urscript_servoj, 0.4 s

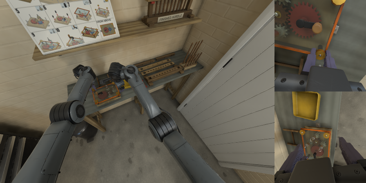R joints 62 -24 -16 44 -51 -87 135, 645 139 180, 31 15 -94, -76 -56 -33, 94. L joints 71 5 9 14 54 -81 149, 684 377 69, 0 0 -100, -50 86 0, 24. Torso joints 666. Base. Head 0 56. Camera 231 0 707, 56 0 -83, 0 -100 0
servoj([1.0763, -0.4119, -0.2822, 0.7603, -0.8888, -1.5144, 2.3481]) # right
rq_move(0) # right
servoj([1.2306, 0.0838, 0.1589, 0.2520, 0.9353, -1.4200, 2.6071]) # left
rq_move(190) # left
set_torso([0.666])
set_base([0.000, 0.000, 0.0000])
set_head([-0.0015, 0.9780])

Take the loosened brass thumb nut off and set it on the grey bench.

servoj([1.2324, 0.0841, 0.1599, 0.2494, 0.9346, -1.4178, 2.6264]) # left
rq_move(160) # left
set_base([0.000, 0.000, 0.0001])
